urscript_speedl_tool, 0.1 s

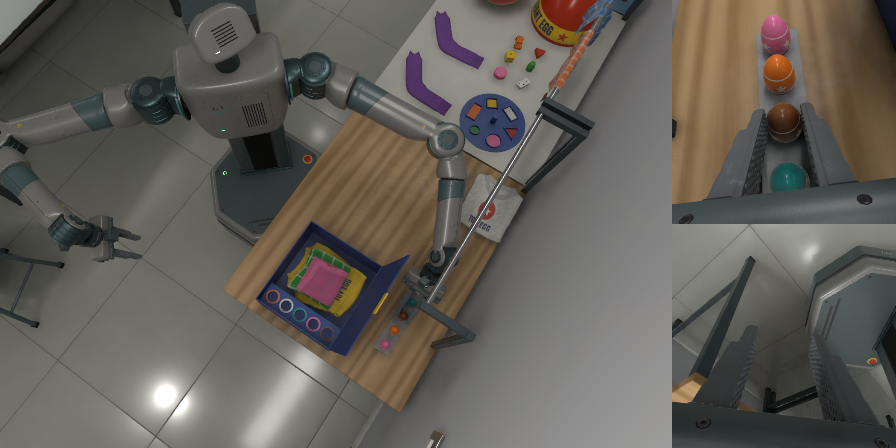R -619 1473 381, 34 94 6, -17 0 98, 51. L 237 1553 175, -39 71 -59, -84 0 55, 33. Base. Camera 1586, 1 95 30, 100 -1 0

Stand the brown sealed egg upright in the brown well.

speedl(in_tool([0.000, 0.000, 0.000, 0.00, 0.00, 0.00]), a=5) # right
rq_move(154) # right
speedl(in_tool([0.021, 0.002, -0.020, 0.00, 0.00, 0.00]), a=5) # left
rq_move(192) # left
set_base([0.000, 0.000, 0.00])
